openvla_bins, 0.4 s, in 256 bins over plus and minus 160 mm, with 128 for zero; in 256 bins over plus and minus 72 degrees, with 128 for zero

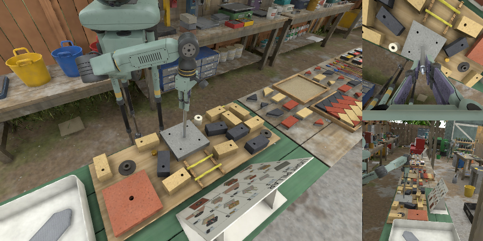R 19 -69 719, -2 71 70, -53 59 -61, 14. Base. Camera 715, 1 -71 -70

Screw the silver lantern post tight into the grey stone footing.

128 128 128 126 191 191 0 128 128 128
